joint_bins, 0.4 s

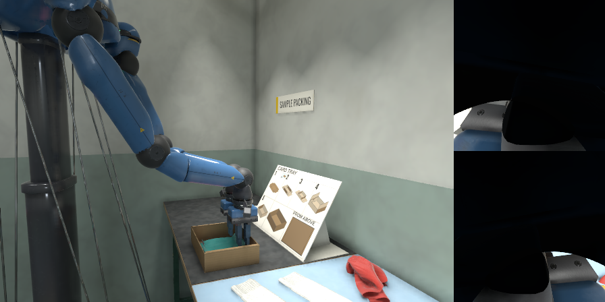R joints -21 23 54 0 -77 -79, 523 -45 53, 0 0 -100, 98 18 0, 19. L joints -21 19 60 0 -78 -58, 505 48 52, 0 0 -100, -98 -19 0, 19. Torso joints 842. Base. Camera 369 -953 462, 11 99 -10, 99 -11 -1

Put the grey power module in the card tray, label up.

128 124 150 128 110 128 50 128 124 149 128 111 128 53 128 128 128 128
